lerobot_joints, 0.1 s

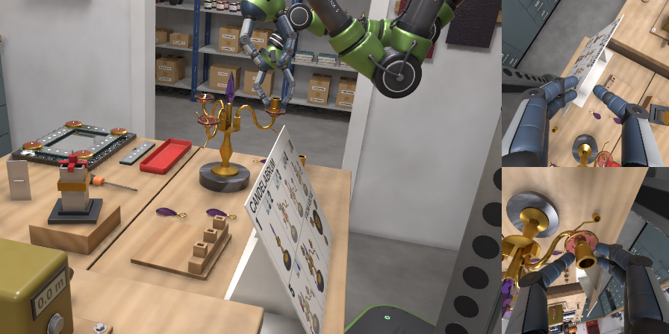R joints -43 31 66 15 -64 -169, 479 251 256, -34 19 -92, -78 -61 16, 31, tips 0 -25 146, 12 23 147, -12 23 147. L joints 38 7 130 -34 -103 166, 286 544 431, -48 23 -85, 57 81 -11, 22, tips 0 20 146, 12 -19 147, -12 -19 147. Torso joints 833. Base. Camera -289 1292 602, 58 -72 -39, -75 -65 9
{"right_j1.pos": -42.6, "right_j2.pos": 30.9, "right_j3.pos": 65.6, "right_j4.pos": 15.1, "right_j5.pos": -63.7, "right_j6.pos": -169.2, "right_grip.pos": 24, "right_thumb_x.pos": 0.0, "right_thumb_y.pos": -24.6, "right_thumb_z.pos": 145.8, "right_index_x.pos": 11.5, "right_index_y.pos": 23.1, "right_index_z.pos": 146.9, "right_middle_x.pos": -11.5, "right_middle_y.pos": 23.3, "right_middle_z.pos": 146.7, "left_j1.pos": 38.3, "left_j2.pos": 6.6, "left_j3.pos": 129.8, "left_j4.pos": -34.1, "left_j5.pos": -102.8, "left_j6.pos": 165.5, "left_grip.pos": 18, "left_thumb_x.pos": 0.0, "left_thumb_y.pos": 20.3, "left_thumb_z.pos": 145.8, "left_index_x.pos": 11.5, "left_index_y.pos": -18.9, "left_index_z.pos": 146.7, "left_middle_x.pos": -11.5, "left_middle_y.pos": -19.3, "left_middle_z.pos": 147.0, "t1.pos": 833.4, "forward.pos": 0.0, "left.pos": 0.0, "turn_left.pos": 0.0}

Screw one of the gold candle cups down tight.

{"right_j1.pos": -42.7, "right_j2.pos": 31.0, "right_j3.pos": 65.4, "right_j4.pos": 15.0, "right_j5.pos": -63.5, "right_j6.pos": -169.0, "right_grip.pos": 20, "right_thumb_x.pos": 0.0, "right_thumb_y.pos": -19.6, "right_thumb_z.pos": 145.8, "right_index_x.pos": 11.5, "right_index_y.pos": 18.1, "right_index_z.pos": 146.9, "right_middle_x.pos": -11.5, "right_middle_y.pos": 19.3, "right_middle_z.pos": 146.7, "left_j1.pos": 38.3, "left_j2.pos": 6.7, "left_j3.pos": 129.7, "left_j4.pos": -34.1, "left_j5.pos": -102.7, "left_j6.pos": 165.5, "left_grip.pos": 18, "left_thumb_x.pos": 0.0, "left_thumb_y.pos": 20.2, "left_thumb_z.pos": 145.8, "left_index_x.pos": 11.5, "left_index_y.pos": -19.2, "left_index_z.pos": 146.7, "left_middle_x.pos": -11.5, "left_middle_y.pos": -19.2, "left_middle_z.pos": 147.1, "t1.pos": 833.4, "forward.pos": 0.0, "left.pos": 0.1, "turn_left.pos": 0.0}
